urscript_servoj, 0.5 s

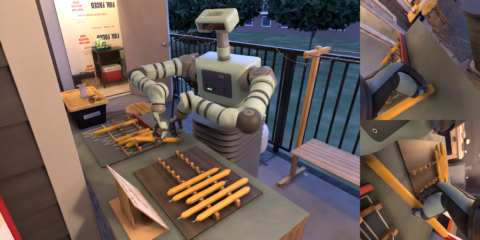R joints 90 42 -74 102 88 -74 10, 529 -15 941, 41 -29 -87, 12 96 -26, 15, tips 13 26 104, 18 54 105, 3 54 105. L joints 77 38 -67 117 91 -80 30, 388 -24 897, 8 17 -98, -10 98 16, 6, tips 12 -30 105, 17 -49 105, 4 -49 105. Torso joints 218. Base. Camera 1080 712 1468, -63 -65 -44, -70 71 -4
servoj([1.5764, 0.7334, -1.2858, 1.7766, 1.5403, -1.2920, 0.1658]) # right
rq_move(208) # right
set_thumb([0.013, 0.026, 0.104]) # right
set_index([0.018, 0.054, 0.105]) # right
set_middle([0.003, 0.054, 0.105]) # right
servoj([1.3424, 0.6691, -1.1680, 2.0502, 1.5853, -1.4005, 0.5256]) # left
rq_move(236) # left
set_thumb([0.012, -0.030, 0.105]) # left
set_index([0.017, -0.049, 0.105]) # left
set_middle([0.004, -0.049, 0.105]) # left
set_torso([0.218])
set_base([0.000, 0.000, 0.0000])

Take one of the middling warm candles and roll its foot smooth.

servoj([1.5746, 0.7431, -1.2723, 1.7535, 1.6026, -1.2846, 0.1387]) # right
rq_move(255) # right
set_thumb([0.015, 0.045, 0.097]) # right
set_index([0.017, 0.042, 0.101]) # right
set_middle([0.003, 0.048, 0.103]) # right
servoj([1.3488, 0.7808, -1.1311, 2.1186, 1.6669, -1.4003, 0.4859]) # left
rq_move(167) # left
set_thumb([0.012, -0.020, 0.105]) # left
set_index([0.017, -0.059, 0.105]) # left
set_middle([0.004, -0.060, 0.105]) # left
set_base([0.000, 0.000, 0.0004])
